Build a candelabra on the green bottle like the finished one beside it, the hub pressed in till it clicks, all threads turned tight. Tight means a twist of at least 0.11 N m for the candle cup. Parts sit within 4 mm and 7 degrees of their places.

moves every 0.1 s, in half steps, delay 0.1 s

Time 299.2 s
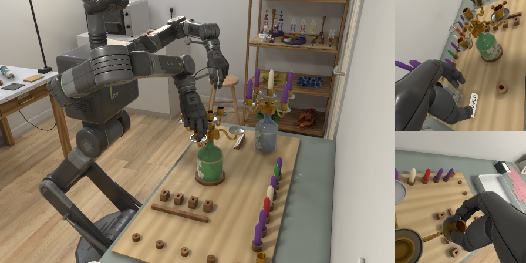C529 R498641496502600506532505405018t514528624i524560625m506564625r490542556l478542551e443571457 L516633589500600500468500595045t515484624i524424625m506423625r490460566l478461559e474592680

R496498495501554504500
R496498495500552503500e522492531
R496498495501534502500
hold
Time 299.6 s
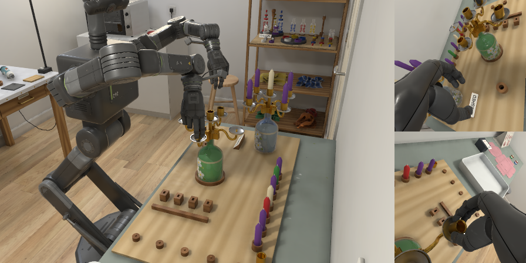C529 R498641496502600505497506400018t513528624i524559625m506564625r490543555l478542550e448570463 L516633589500600500468500595045t515484624i524424625m506423625r490460566l478461559e474592680

hold
Rt506524492i498492497
R498498494500500500500
R496498495500512500500e503488513
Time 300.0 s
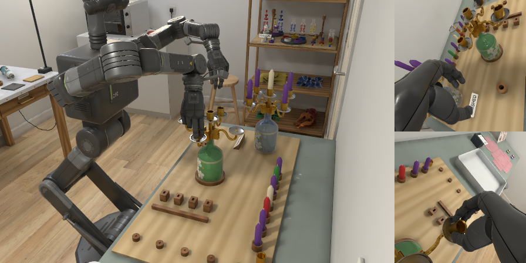C529 R498641496502600506496506400018t513528624i524559625m506564625r490543555l478542550e448570463 L516633589500600500468500595045t515484624i524424625m506423625r490460566l478461559e474592680

R496498495501532502500t507525492e509480529
R497498497501536502500
R499498496501524502500
R498498494
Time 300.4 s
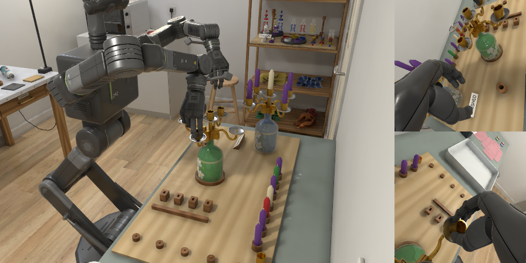C529 R498641496502600505478506403018t513528624i524559625m506564625r490543555l478542550e449568467 L516633589500600500468500595045t515484624i524424625m506423625r490460566l478461559e474592680

hold
hold
R496496495500490500500t506519494i498494498m500490496
R496496495500482500500t502507499i499498500m500497499
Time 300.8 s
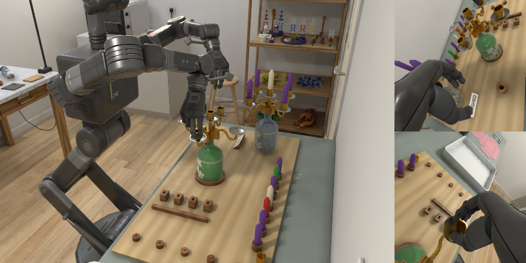C529 R498641496502600505479506402018t513528624i524558625m506564625r490543555l478542550e449568466 L516633589500600500468500595045t515484624i524424625m506423625r490460566l478461559e474592680

R498496494500480500500t500499500i500501500m500501500
R498496494502482499500t499499500i500501500m500502500
R497492497t499500499i500502499m500503500
R497486500t500500499i500502500m500503500
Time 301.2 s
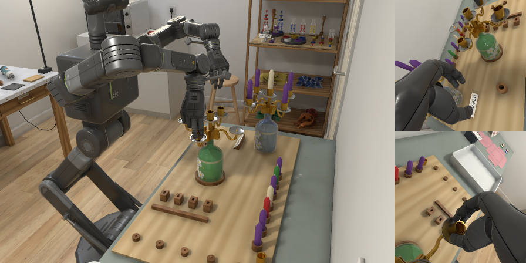C529 R498640495502600506490506401024t513524625i524560625m506566625r490543555l478542550e448567465 L516633589500600500468500595045t515484624i524424625m506423625r490460566l478461559e474592680

R497478500t500497499i500508500m500505500r500499501l500499501
R500470494t501491500i500516500m500510500r500497503l501497503
R518462466i500514500m500509500r500499505l500499504e485484495
R536462432500496500500t501495500r500499504l501499503
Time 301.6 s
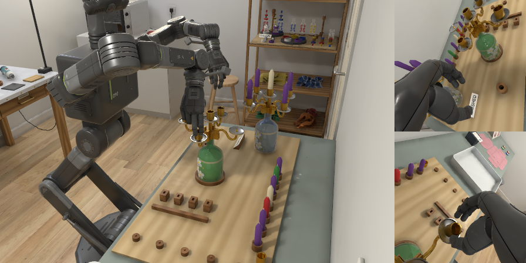C529 R500635493502600506491506401042t514517624i524575625m506575625r490541558l478539553e446565464 L516633589500600500468500595045t515484624i524424625m506423625r490460566l478461559e474593680

R550484396496482501500t501499500r500500507l501500505
R551514373493466501500t501501500r500499505
R551544363490456501500r500500504l500500504e474534449
R546564367489454499500r500500502e474540449
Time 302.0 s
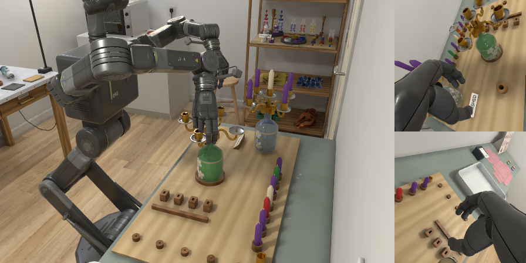C529 R510636471500600502509502400045t515517624i524577625m506577625r490540565l479539558e441569456 L516633589500600500468500595045t515484624i524424625m506423625r490460566l478461559e474593680

R544578374489452496500
R542586381488452495500e476574442
R545592384489450494500
R548596387489448494500e481588453
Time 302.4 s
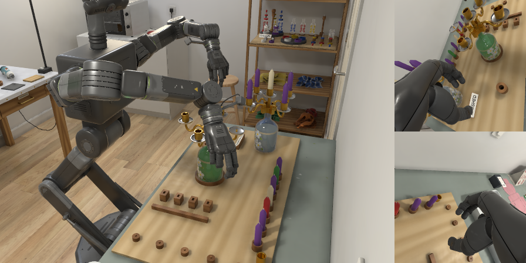C529 R518650449501600496536496407045t515517624i524577625m506577625r490540566l478539559e438577448 L516633589500600500468500595045t515484624i524424625m506423625r490460566l478461559e474593680

R554596392491448492500e484588463 Le502500499
R558596393489448491500
R564596400491448489500
R566596408491448489500
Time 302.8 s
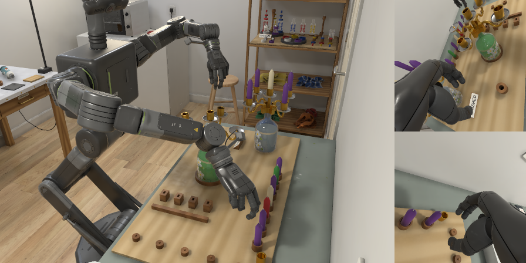C529 R531671425508599491569487429045t515517624i524577625m506577625r490540566l478539559e436598441 L516633588500600500468500595045t515484624i524424625m506423625r490460566l478461559e474593680

R556590430494454490500
R540580455495464491500
R521558479496478493500
R509538495e516528515
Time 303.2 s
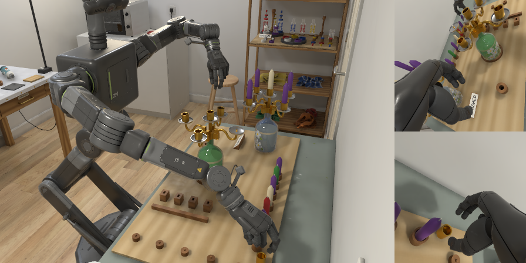C529 R540686414514598490583483447045t515517624i524577625m506577625r490540566l478539559e441610444 L516633588500600500468500595045t515484624i524424625m506423625r490460566l478461559e474593680

R501516502500498497500
hold
hold
R498500501
hold
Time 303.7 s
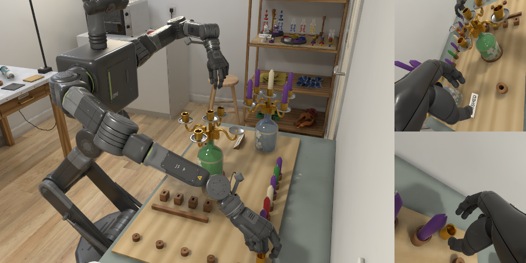C529 R541690414516598490584481449045t515517624i524577625m506577625r490540566l478539559e443614446 L516633589500600500468500595045t515484624i524424625m506423625r490460566l478461559e474593680

R498506501t500505500i500496500m500495500
R498514501
R498524501t500505500i500496500m500495500
R500528500t500504500i500496500m500495500
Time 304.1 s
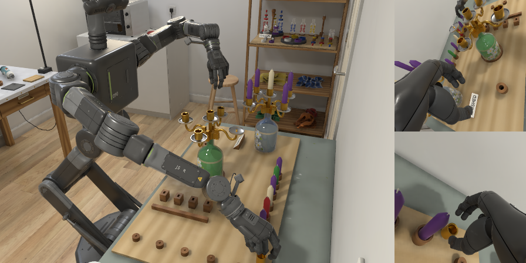C529 R541692414516598490584481449037t515521624i524573625m506572625r490540566l478539559e443616447 L516633589500600500468500595045t515484624i524424625m506423625r490460566l478461559e474593680

R500526503t500504500i500496501m500495500
R500516500t500504500m500495500
R497508500t500504500i500496500m500495500
R497502500t500504500i500494500m500495500
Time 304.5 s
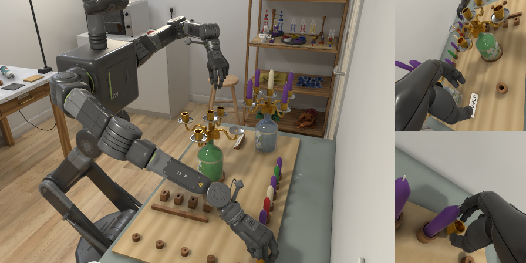C529 R541697414516598490584481449028t515525624i524569626m506566625r490540566l478539559e444619449 L516633589500600500468500595045t515484624i524424625m506423625r490460566l478461559e474593680

Rt500499500i500494500m500495500
Ri500494500m500500499
Ri500494500
hold
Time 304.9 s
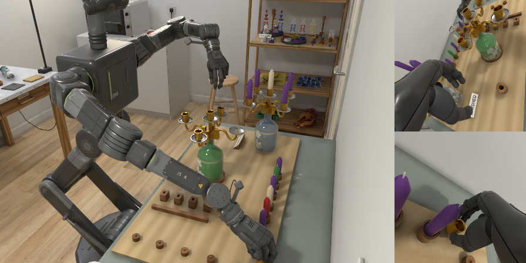C529 R541697414516598490584481449023t515525625i524563626m506564626r490540566l478539559e444619449 L516633589500600500468500595045t515484624i524424625m506423625r490460566l478461559e474593680

Rt500507499i499497499m500496500r500500499
Rt501512498i499497498m500494499r500500497l501500497
R497492500t501510498m500495499
R497484500t501509498i499496499r500500497
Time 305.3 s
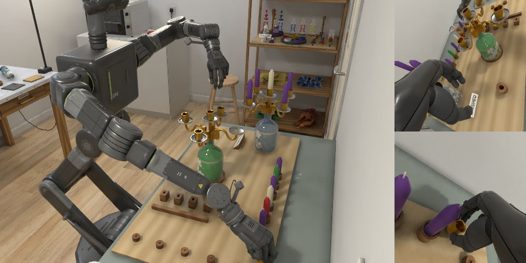C529 R541697414516598490584481449021t515526624i524562626m506563625r490540564l479539558e444619448 L516633589500600500468500595045t515484624i524424625m506423625r490460566l478461559e474593680

R499464498t501510497i499495498m500495498r500500497l501500498
R497442500t501511497i499494498r500500497l500500498
R488414505r500500497l500500498
R476388515t501513497m499494498r500500497l500500498e453414461
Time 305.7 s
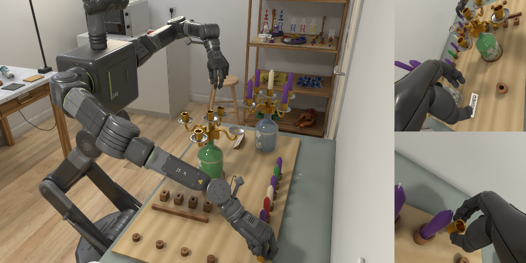C529 R541691414516598490584481449020t515526624i524561625m507563625r490540561l479539555e443615446 L516633588500600500468500595045t515484624i524424625m506423625r490460566l478461559e474593680

R465376536502486499500t501514496i499493498m499493497l500501498e438406456
R458378561502464499500t501516496r500501498l500501498
R458396579502444499500m500493497l500501498
R466412588503432500500r499501498
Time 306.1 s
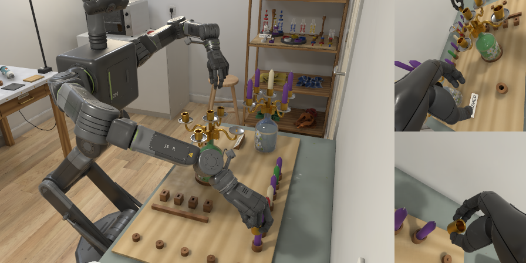C529 R534667423518598493590480462020t515527624i524561625m506562625r491541558l479540552e427596436 L516633589500600500468500595045t515484624i524424625m506423625r490460566l478461559e474593680

R474424595503428500500r499501499l500501499
R481428604503424500500e464520483
R484430612504418499500r500502499e485534489
R487436622504412499500e511534501
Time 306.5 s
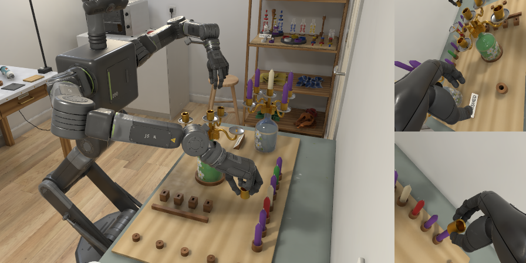C529 R529652442519598503598481509020t515527624i524561625m506562625r490542557l478541551e420597433 L516633588500600500468500595045t515484624i524424625m506423625r490460566l478461559e474593680

R494440630504410499500e540520516
R500446638504408499500
R503456641504408502500
R506466641504408502500
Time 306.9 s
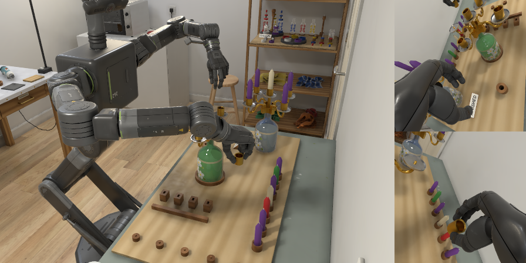C529 R528642464515598513580480556020t515527624i524561625m506562625r490543556l478541551e426600435 L516633588500600500468500595045t515484624i524424625m506423625r490460566l478461559e474592680

R510472640504408502500e615504583
R514480639504408502500e626500611
R516486632503414500500e626496632
R510494603501440502500
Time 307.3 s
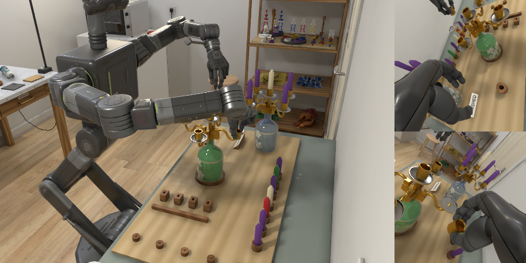C529 R530636495501598521525479595020t515527624i524561625m506562625r490543556l478541551e454601458 L516633588500600500468500595045t515484624i524424625m506423625r490460566l478461559e474593680

R505500567500468500500
R501502531500488500500
R498502510
R496500501500498500500
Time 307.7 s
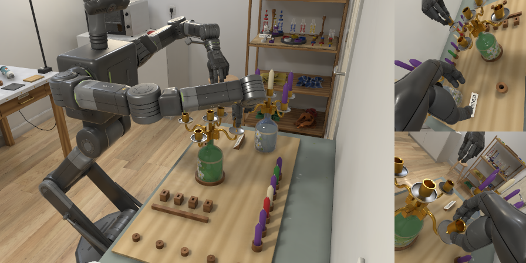C529 R532636508496598521503479598020t515527624i524561625m506562625r490543556l478541551e461601467 L516633589500600500468500595045t515484624i524424625m506423625r490460566l478461559e474593680

R498498501
hold
hold
hold
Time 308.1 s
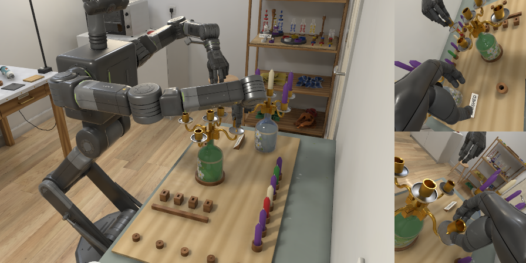C529 R532637508495598521503479598020t515527624i524561625m506562625r490543556l478541551e461601468 L516633589500600500468500595045t515484624i524424625m506423625r490460566l478461559e474593680

hold
hold
hold
hold
